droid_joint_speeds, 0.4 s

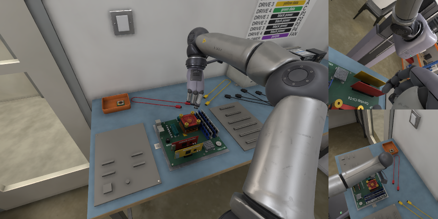R joints 150 45 19 72 156 115 42, 403 -328 156, 0 0 -100, -79 62 0, 13, tips 14 21 90, 14 57 92, 6 37 62, -9 34 55. Torso joints 653. Base. Head -30 42. Camera 123 -44 477, 64 -37 -67, -50 -87 0

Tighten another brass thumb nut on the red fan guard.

done
